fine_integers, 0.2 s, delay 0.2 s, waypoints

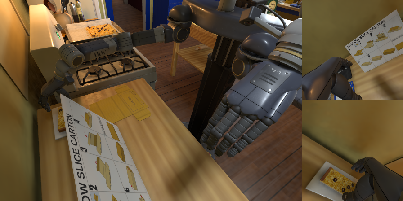R 751 -186 998, 0 0 -100, 98 -18 0, 71, tips 15 6 125, 21 91 126, 4 93 125, -12 95 122, -28 95 107. L 463 360 1244, 0 0 -100, -100 0 0, 96, tips 15 12 123, 21 -106 124, 4 -106 125, -12 -107 122, -28 -104 102. Base. Camera 702 431 1499, -42 -59 -69, -83 56 2
75145,-18603,99780,24101,20094,35,7148,1517,566,12507,2095,9137,12584,411,9291,12535,-1241,9516,12166,-2775,9549,10683,46290,35982,124398,22200,-22199,2,9600,1508,1205,12307,2107,-10567,12423,401,-10621,12530,-1250,-10688,12155,-2810,-10438,10221,0,0,0

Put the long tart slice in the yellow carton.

75195,-18493,99171,24100,20085,39,7944,1522,2,12454,2095,9391,12489,405,9343,12534,-1244,9406,12167,-2773,9538,10692,46361,36032,124363,22203,-22204,2,9600,1508,1205,12307,2107,-10567,12423,401,-10621,12530,-1250,-10688,12155,-2810,-10438,10221,-24,20,0
